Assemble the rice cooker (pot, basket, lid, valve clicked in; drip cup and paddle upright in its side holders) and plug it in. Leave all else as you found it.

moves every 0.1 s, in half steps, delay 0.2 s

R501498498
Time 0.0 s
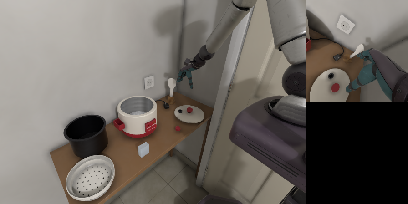C532 R546598461500600500447500585096t515488623i521606624m504606625r487607622l472604602e584474393

hold
Ri501500500r500489501l500498501
Ri502500500m501500500r500458494l502476507
Ri502500500m502500500r502437467l506446496
Rm502500500r503450448l507439468
Rl505462455
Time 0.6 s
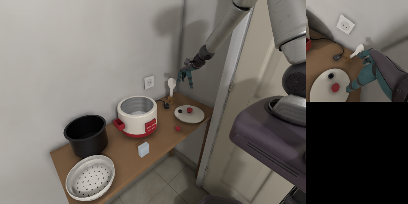C532 R546598461500600500447500585096t515488623i523605624m505606625r488562613l474576609e584474393

Rl501489465
Rl500500486
Rt500501500i500499500m500499500r500501495l500502494
R487496485501494503500t500512501i500485501m500488500
R462488463504486506500
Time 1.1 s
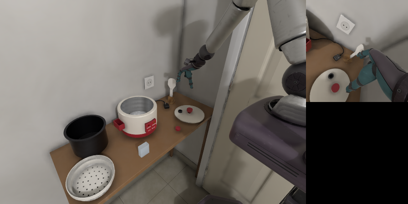C532 R546598461500600500447500585096t515488623i523605624m506606625r490540569l478538562e584474393

R432482439505476512500t500514501i501487500m500488500
R407478422506470514500t500512500i501489500m500488500
R394478413507466517500t500513500i500488500m500488500
R386480410507464517500t500512500i500488500m500488500
R385482409507462517500t500511500i500488500m500488500
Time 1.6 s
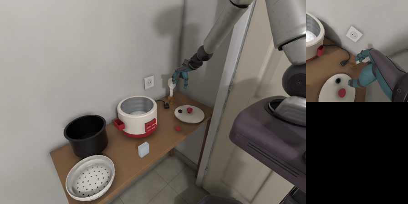C532 R533595450493600502435494576061t515509624i524582625m506586625r490540566l479539560e576472387

R384486410507462517500t500510500i500495500m500488500
R383488412506462519500t500508500i500495500m500495500e454506479
R380492413506462519500t500503500m500496500
R379494415508462520500t500499500i500499500
R377496416508462520500t501507498i499495499m500494498r500500498l500500499
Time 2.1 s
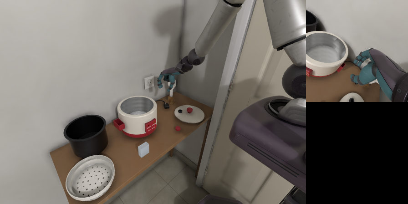C532 R508593433480598504419482556034t515522625i524571625m506572625r490540566l479539560e567471381

R378498417508462520500t500501500i500499500m500499500r500500499
R378498418506462519500t500508499i500496499m500497499r500500499
R377502420507462517500t499498501i500502501m500502501r500500501l501500500
R377506420507462517500i500502500
R376514422508460520500
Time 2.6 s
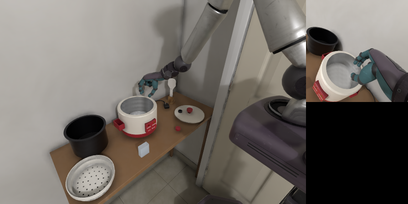C532 R483592417468595502411469532026t515527624i524568625m506568625r490540565l479540559e558476381

R377522425508460520500t500498500i500501500e436562512
R378534430507458521500e431576517
R383548435507458521500
R394560444508460520500
R408568456506464519500
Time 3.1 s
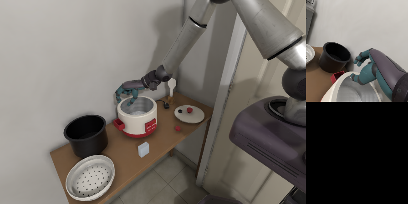C532 R457598402456590496410456505032t515523624i524570625m506570625r490540566l479540559e545489384

R428568469505468516500
R449562481504474513500
R470546489504484509500
R485526495
R496510498501496503500
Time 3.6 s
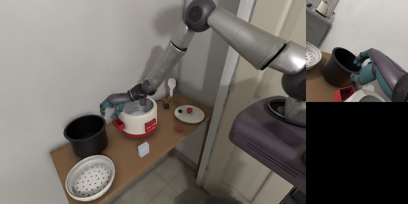C532 R442610396449585489416448484032t515523624i524570625m506570625r490540566l479540559e535508388

hold
hold
hold
R503498499
hold
hold
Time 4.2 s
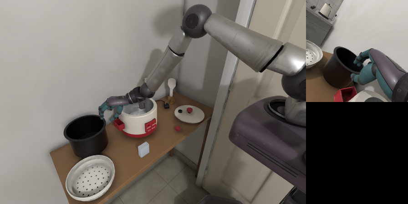C532 R441612395448585489417447483032t515523624i524570625m506570625r490540566l479540559e535510388

R504496497
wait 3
R503500499
R496512498
R488524496
R482534496502502501500
R479534496t500505500i500495500m500495500
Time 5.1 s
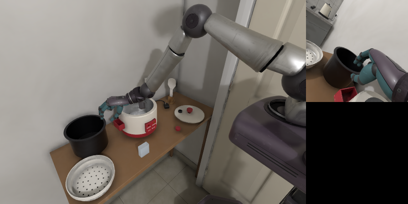C532 R441613395448585489417447483032t515523624i524570625m506570625r490540566l479540559e534511388

R484532496
R487526496t500505500i500495500m500495500
R491516496t500504500i500495500m500495500
Rt500504500i500495500m500495500
R501502498t500504500i500495500m500495500
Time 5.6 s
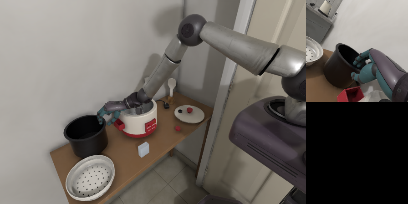C532 R437619394448585490417447483022t515528624i524565625m506565625r490540566l479540559e531518388

Rt500504500i500495500m500495500
Rt500504500i500495500m500495500
Rt500504500i500494500m500495500
Rt500505500i500494500m500494500
Rt500505500i500494500m500499500
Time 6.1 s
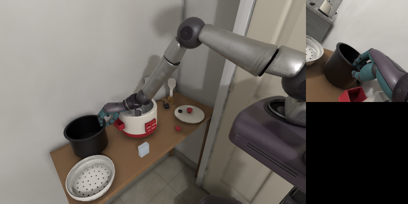C532 R436620394448585490417447483008t515534624i524557626m506557626r490540566l479540559e531518388

Rt500503500i500499499
Rt502517493i497490495m499490494r500500499l500500499
Rt505534482i495481490m499481489r500500497l500500497
Rt507544471i494475487m498475484
Rr500500497
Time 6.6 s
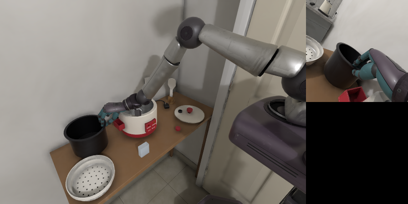C532 R436620394448585490417447483000t515539624i523553625m506554625r490540565l479540559e531518388

Rt508541473i495476487r500500497l500500498
Rt507538476i495477488m498478486l501501498
Rt505531483i495481491m498481489r500500497l501501498
R503494499t504529485i495482491m498483490r500500497l500501498
Rl500500498
R503494499t504532482m498482489r500501497l500500498
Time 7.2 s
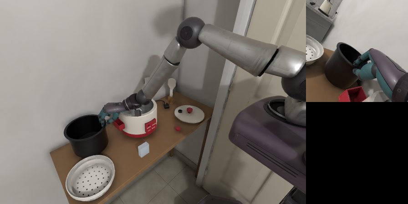C532 R436620394448585490417447483000t515540623i525552625m507553625r490540560l479541554e531518388

Rt505536479i493481490m497480488l500501498
Rt504530484i494484492m498483490
Rt505530484r499501499
Rt506530485i498483492
Rt508534481i500479490m499481488r499502499
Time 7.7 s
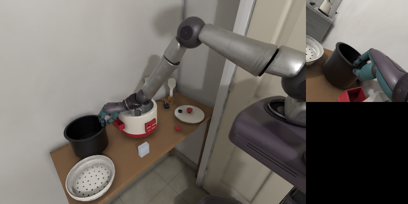C532 R436620394448585490417447483000t513540623i519553625m506554625r491541557l478542551e531518388

R503486499t509539475i500476487m499478486
R503466499t507534481i498480490m499481488l500500499
R506436496499504502500t505530485i496483492m498483490
R513406488499510502500
R520380483499520502500t506534481i494482491m498480488
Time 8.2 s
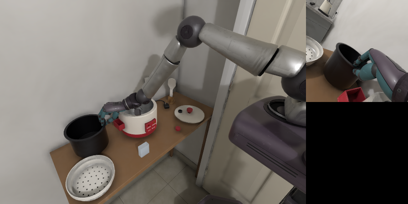C532 R436618394448585490417447483000t515540623i524552625m507554626r490543556l478542551e532515387

R530366477499526502500t507538477i493481490m497478485
R541362476499532502500t509541474i492480489m497475483
R555364479499536502500
R571374484499540502500i494478488e558374415
R589388493499542502500m498475482
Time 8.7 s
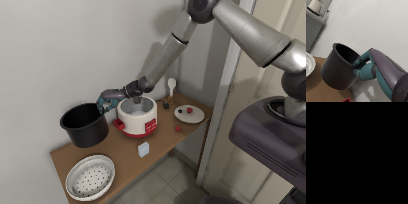C532 R441594391447585498415447496000t513541623i524551625m506554626r490543556l478542550e540490379

R606410506499542502500
R623438522500542500500
R632464535500540500500
R637482544500536500500
R632492553499534502500
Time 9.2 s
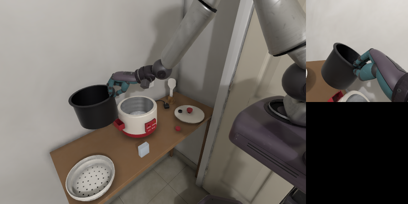C532 R459575392448585512418447520000t513541623i524551625m506554626r490543556l478542550e553470364

R625496563501534503500
R613498565501532503500t511540474
R595498565502528501500
R574498557500522500500
R556498548500518500500
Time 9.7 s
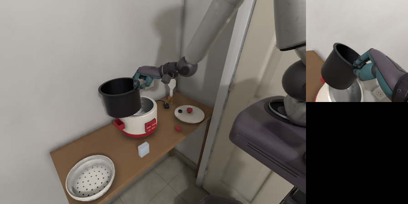C532 R484574404453585524425447539000t513541623i524551625m506554626r490543556l478542550e561465362

R538496535501512503500
R523496521501508503500
hold
hold
hold
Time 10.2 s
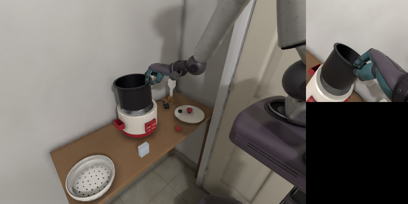C532 R493574412455585529429447546000t513541623i524551625m506554626r490543556l478542550e563465363

hold
hold
Rt512540474m498474481
R503498499
R504500500
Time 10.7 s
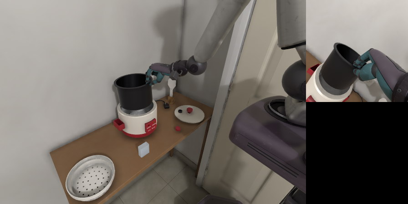C532 R493574412456585529429447547000t513541623i524551625m506554626r490543556l478542550e563465363

hold
hold
hold
R504496497
hold
R503498499
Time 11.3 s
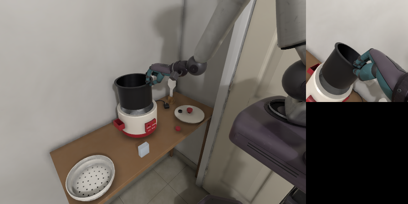C532 R493575412456585529429447547000t514541623i524551625m506554626r490543556l478542550e563465364

R505508503502500501500
R508520506501500498500
R508528506
R507528504
R504526500503500504500e469522513
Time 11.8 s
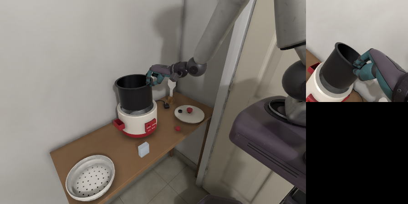C532 R494578413457585529428448547000t514541623i524551625m506554626r490543556l478542550e561466365

R505526498504500506500
R506532496
R506538496504500506500
R507556499504500506500
R507572499
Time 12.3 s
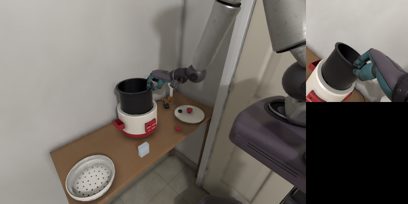C532 R494584413455584530429446546000t514541623i524552625m506554626r490543556l478542550e555471369

R508582497502500505500
R506584496502500505500t512540475i494477487m498474481
R506574496
R506562496
R505548498
